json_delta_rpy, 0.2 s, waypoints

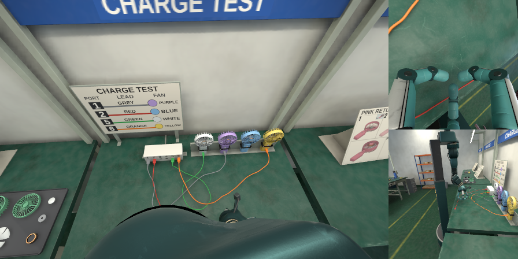R 83 -243 49, -12 -48 -87, -96 -17 22, 19, tips 0 -18 137, 15 9 137, -15 9 136. Base. Head -28 52. Camera 97 -36 764, 55 -29 -78, -47 -88 0

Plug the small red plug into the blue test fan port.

{"arm": {"position": {"x": -49.1, "y": -9.2, "z": -0.9}, "rotation": {"roll": -0.9, "pitch": 1.5, "yaw": -6.0}, "thumb": {"thumb_x": 0.0, "thumb_y": -0.2, "thumb_z": -0.3}, "index": {"index_x": 0.2, "index_y": -0.1, "index_z": -0.1}, "middle": {"middle_x": 0.1, "middle_y": 0.4, "middle_z": -0.1}}, "base": {"forward": 0.2, "left": 0.0, "turn_left": 0.0}, "head": {"pan": 0.1, "tilt": 0.0}}
